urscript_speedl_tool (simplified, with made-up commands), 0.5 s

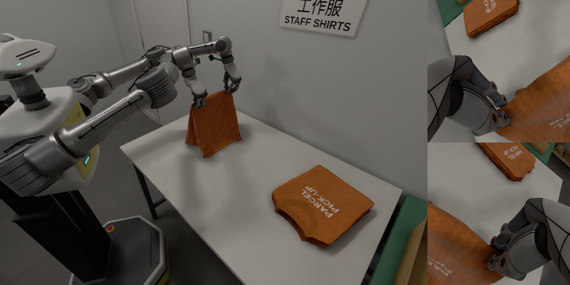R -86 498 916, -16 97 21, 68 26 -69, 3, tips 16 35 135, 25 54 136, 9 55 136, -11 52 132. L 71 500 1068, -18 96 19, -67 -27 69, 0, tips 16 -38 135, 26 -54 136, 2 -54 135, -11 -50 131. Base. Camera 792, -1 63 78, 100 2 0

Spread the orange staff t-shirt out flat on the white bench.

right: speedl(in_tool([0.003, -0.024, -0.090, 0.00, 0.00, 0.00]), a=5)
right: rq_move(255)
right: set_thumb([0.000, 0.000, 0.000])
right: set_index([0.000, 0.000, 0.000])
right: set_middle([0.000, 0.000, 0.000])
right: set_ring([0.000, 0.000, 0.000])
left: speedl(in_tool([-0.001, 0.024, -0.091, 0.00, 0.00, 0.00]), a=5)
left: rq_move(255)
left: set_thumb([0.000, 0.000, 0.000])
left: set_index([0.000, 0.000, 0.000])
left: set_middle([0.000, 0.000, 0.000])
left: set_ring([0.000, 0.000, 0.000])
set_base([0.000, 0.000, 0.000])
